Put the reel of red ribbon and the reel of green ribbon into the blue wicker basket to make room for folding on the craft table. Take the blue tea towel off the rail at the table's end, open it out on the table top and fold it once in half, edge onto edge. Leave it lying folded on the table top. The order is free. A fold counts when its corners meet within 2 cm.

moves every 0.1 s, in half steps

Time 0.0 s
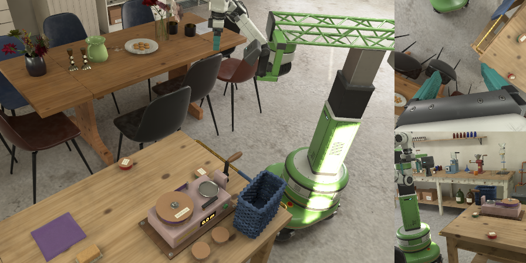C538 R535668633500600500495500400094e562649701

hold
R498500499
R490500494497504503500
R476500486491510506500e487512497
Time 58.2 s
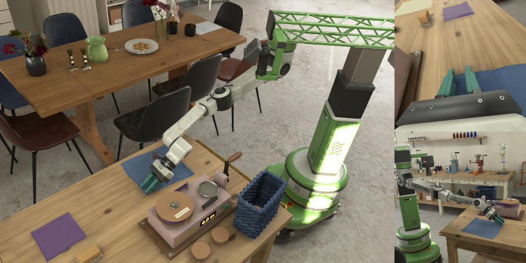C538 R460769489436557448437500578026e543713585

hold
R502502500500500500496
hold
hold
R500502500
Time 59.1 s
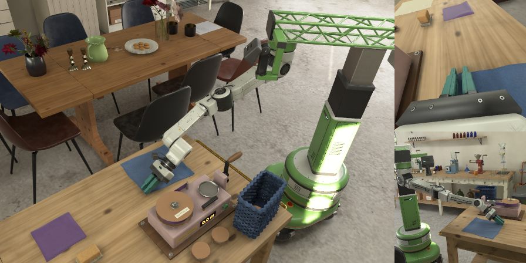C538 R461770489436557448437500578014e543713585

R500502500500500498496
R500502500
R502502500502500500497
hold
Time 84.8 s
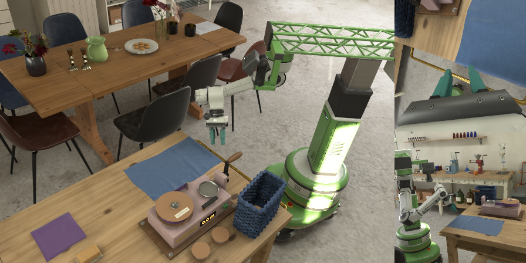C538 R539756552506585448410528534044e536753652

R409488457491524521500
R403500450491526523513
R400504449491526523500
R400504449491526523510
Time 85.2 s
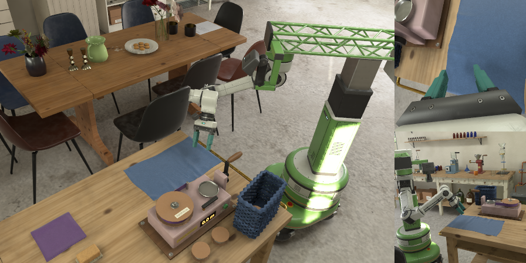C538 R518755542483581443415517549066e533748648

R400504449491526523500e494494468
R402504448491524523510
R402504448491526523500
R400504449490526525509
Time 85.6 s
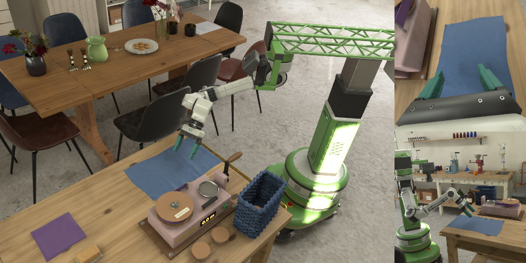C538 R497756530460573444423507563084e532745640

R403506450490526525500
R408510453491524523504
R423518458494518518500
R439528462495512512500
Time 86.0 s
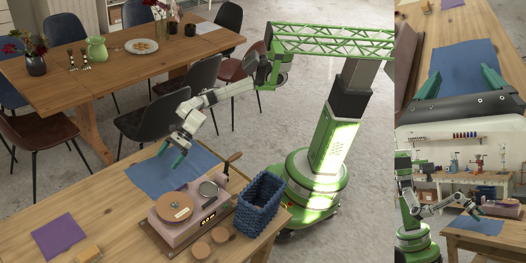C538 R480758522444564447432501573093e531743631

R452538465
R461544469499502502500
R471540476
R479532483
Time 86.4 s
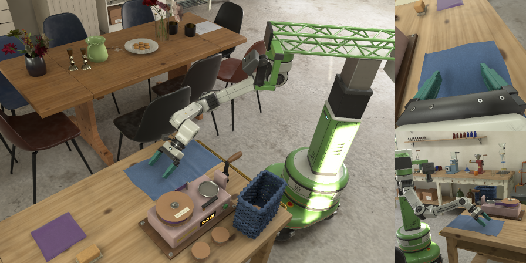C538 R471766515441562448434500575093e532744624

R489518490
hold
hold
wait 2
R500502500
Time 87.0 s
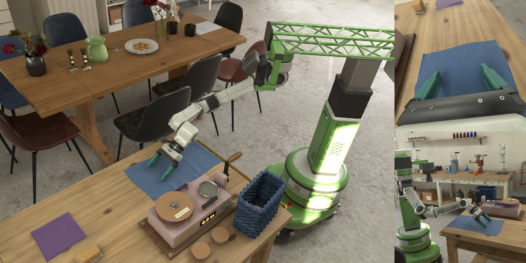C538 R470769514441562448434500575093e533744622

R500504500
hold
R492502494
R475502484
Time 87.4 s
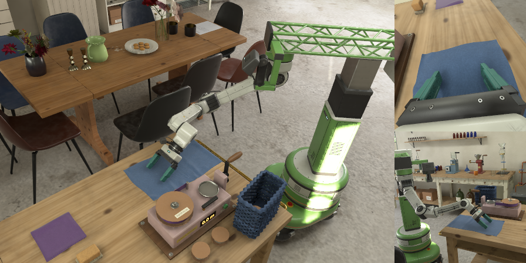C538 R469770513441562448434500575093e533744621

R463502474
R458500472
R458500472
R458502472
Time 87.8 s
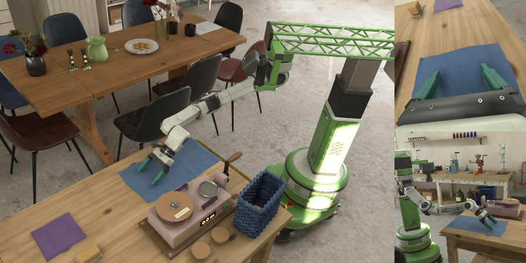C538 R459770507441562448434500575093e533738612

R463504474
R468504479
R478504485
hold
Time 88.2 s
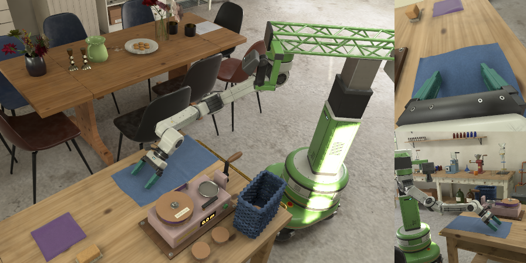C538 R454770503441562448434500575093e534732603

hold
hold
hold
hold
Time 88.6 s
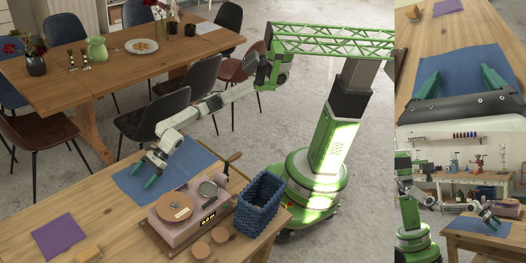C538 R454770502441561448434500575093e535732602

hold
hold
hold
hold
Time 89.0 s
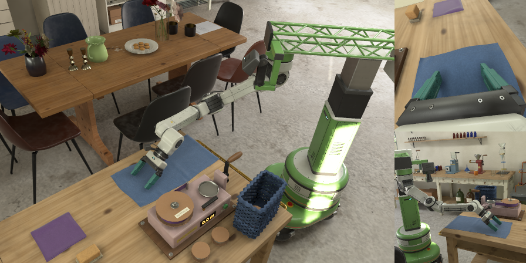C538 R454770502441561448434500575093e535732602

hold
hold
hold
hold
hold
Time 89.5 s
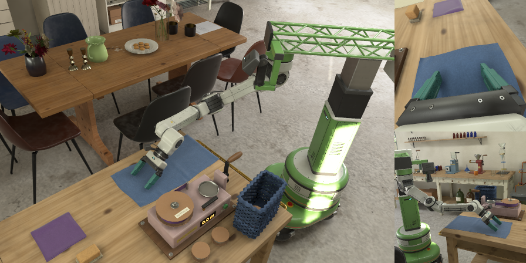C538 R454770502441561448434500575093e535732602

hold
R500504500
R492504494499500502500
R484502486497500505500
R479502481493500506500
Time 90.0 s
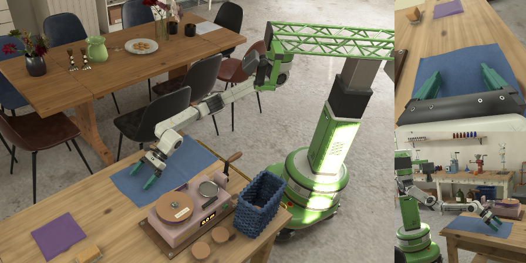C538 R452770501440560447434500575093e535731600

R476502479494500508500
R481502482494500508500
R486500487495500505500
R490500494497502503500
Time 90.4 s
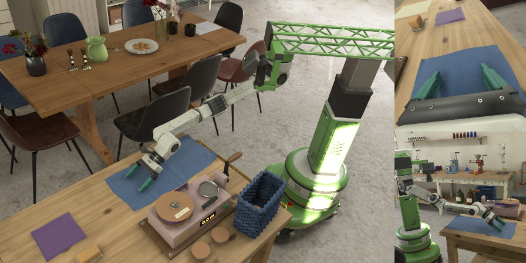C538 R448770497437554445434500575093e538727592

R497500497499500502500
hold
hold
hold
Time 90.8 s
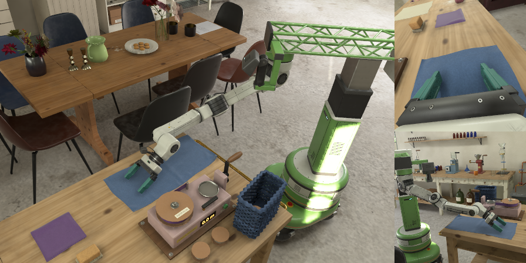C538 R447770497436553444434500575093e539727591

R503488505507498502497
R509476510514492505500
R515466519518486506496
R523468527525480508500
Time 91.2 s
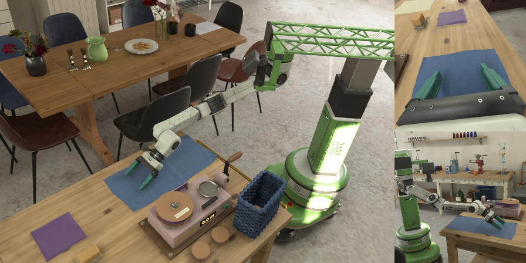C538 R449766499438556445430492571088e536728597

R526474530527476508496
R526484530526472506500
R525490535526470504496
R526494537526470506500
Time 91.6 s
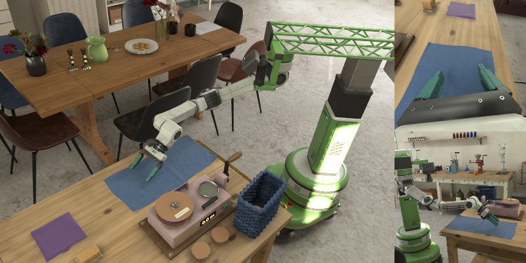C538 R454762506445564446419475553080e531729608

R526494537524470506497
R528496536526470504500
R526496537526470504497
R526494537524470506500
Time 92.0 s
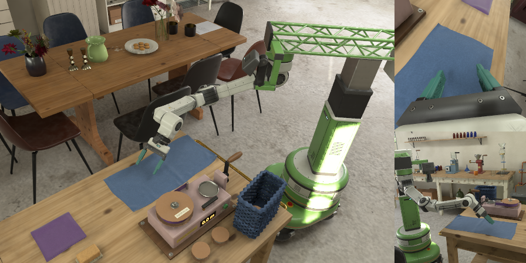C538 R460761514454572447411464528074e529728616

R526494539524472506497
R526494539526472506500
R526496539526470504497
R524496539526470504500
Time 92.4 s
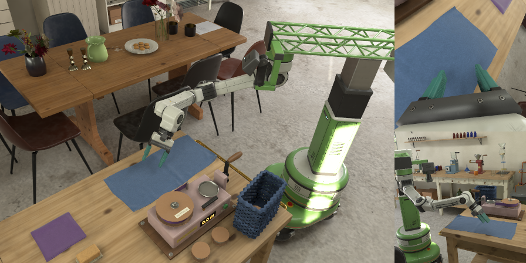C538 R466760522462579452410457501068e527726622

R526496539526472506497
R526496539526472506500
R526498539526470504496
R524496539524470504500
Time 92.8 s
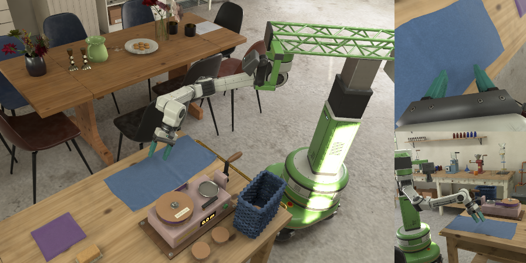C538 R471760531468586460415456473061e525723627

R524498539524470506497
R524498539526472506500e497488519
R524498539526472506497e497492513
R524500539524470504500e497488519
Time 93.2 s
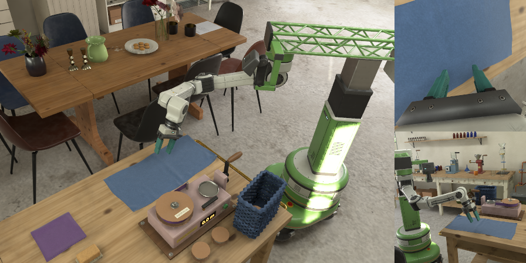C538 R476759539471591470425459447055e524721632

R527500541518468499497e497494521
R530502538516466496500e499498527
R530502536513464493500
R528504536511464493496
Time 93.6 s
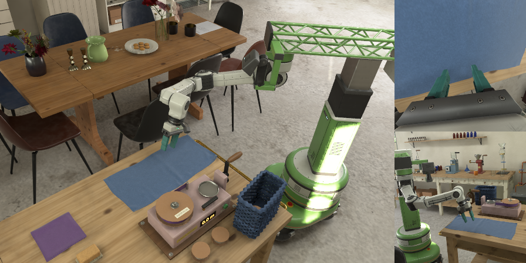C538 R482760547479595475441468426052e524720637

R528502538510464491500
R530504538510462491496
R528506538510462491500
R530506538511464493497
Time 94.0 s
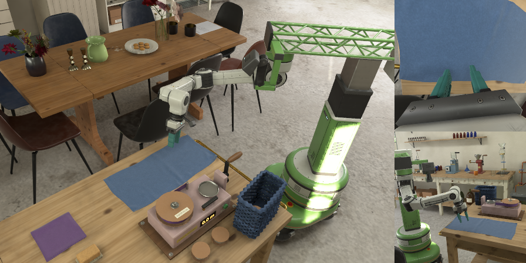C538 R488761555491597478463477410045e524720643

R530506538511464493500
R530506538510464491500
R529508540510464491500
R529508540510462491496
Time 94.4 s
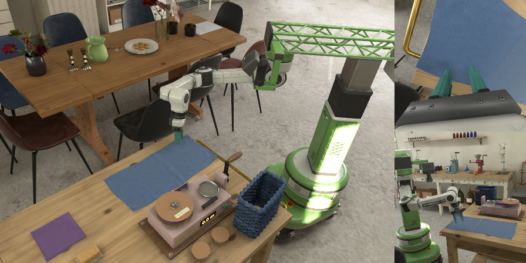C538 R495762564502599485487485402042e524720648

R528506538510462491500
R528506538511464493496e503508514
R529506540511464493500e502500516
R529506540510464491497e498478517
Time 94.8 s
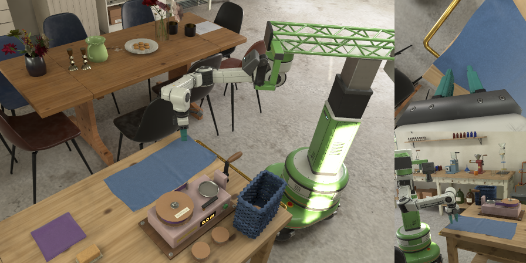C538 R500764571509599493511492401034e525721651

R527506541510464491500e500470523
R526506539511462493500e498464517
R526506539511464493500e500472516
R526504537508468492497e499474513
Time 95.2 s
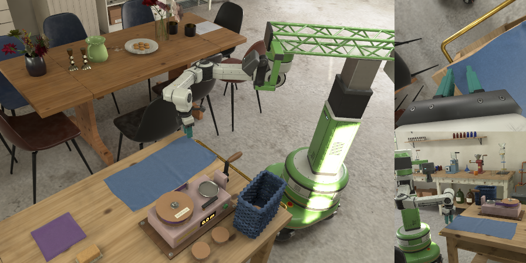C538 R507765581516599505541498409031e525714655

R520502528507476494500e501478512
R513502517505482497500e501484506
R506500509e499488502
hold
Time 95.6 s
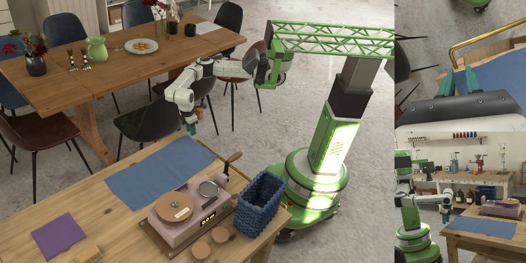C538 R510766585517598511553500415028e525710657

hold
hold
R498512500500496500500
R498522500500490500500
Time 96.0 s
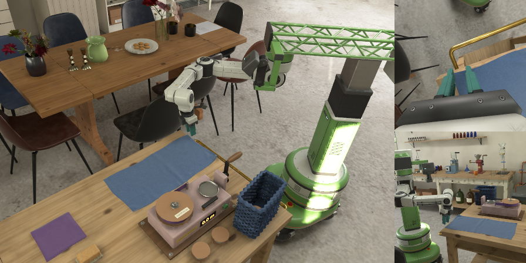C538 R509767585518598511554500416028e525711657

R498524500500490500500
R498522500500492500500
hold
R500504500500498500500
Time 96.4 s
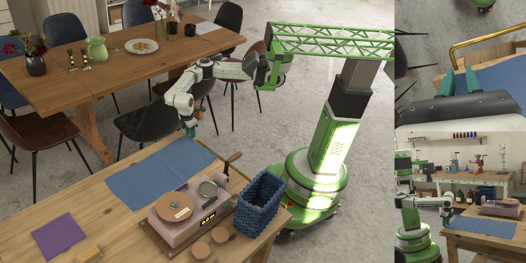C538 R509771585517598512559500419028e525713657

hold
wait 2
R500502502
R500504502
R500504500
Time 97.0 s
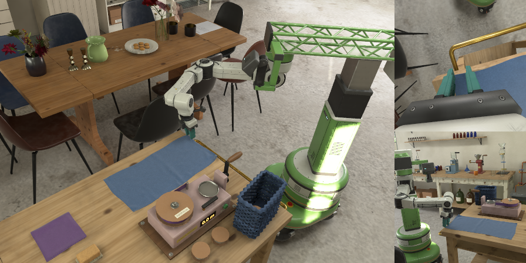C538 R509772586517598512559500419028e525713657

R500502500500500500496
R500504500
hold
R500502500500500500496
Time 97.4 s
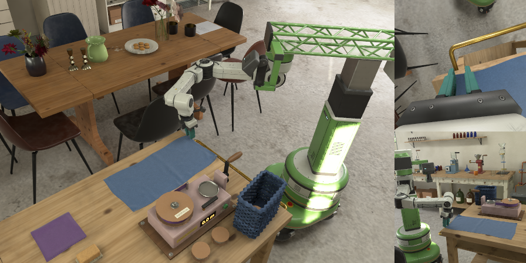C538 R509772585517598512559500419024e525713657

hold
R502502500500500500496
hold
R500502500500500500496
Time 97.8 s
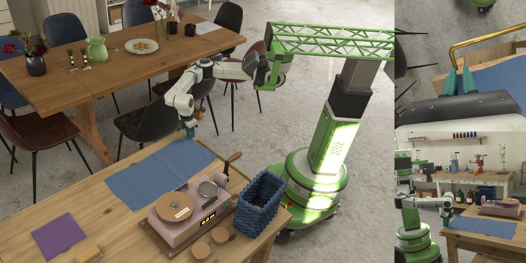C538 R509772585517598512559500419017e525713657

hold
R500502502500500500497
hold
R500502500500500500497
